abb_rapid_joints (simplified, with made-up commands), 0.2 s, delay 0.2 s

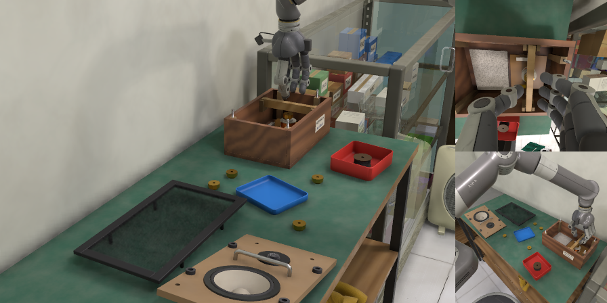R joints 11 61 -43 74 20 68 30, 601 -403 150, -3 -7 -100, -26 -96 8, 29, tips 0 -27 175, 30 25 178, 0 26 178, -30 25 178. Torso joints 843. Base. Camera 378 1218 683, 22 -88 -41, -97 -24 -1
MoveAbsJ [10.6,60.9,-42.7,74.2,19.8,68.4,29.7], v10, fine, tool0;
g_MoveTo 29.3;
Set_thumb [0.0,-27.0,175.4];
Set_index [30.3,25.5,178.2];
Set_middle [0.0,25.6,178.4];
Set_ring [-30.3,25.4,178.3];
Set_torso [842.7];
Set_base [0.0,0.0,0.0];

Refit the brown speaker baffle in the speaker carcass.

MoveAbsJ [10.6,60.8,-42.8,74.0,19.5,69.0,29.7], v10, fine, tool0;
g_MoveTo 33.5;
Set_thumb [0.0,-31.0,177.4];
Set_index [30.3,30.5,179.2];
Set_middle [0.0,28.6,179.4];
Set_ring [-30.3,30.4,179.3];
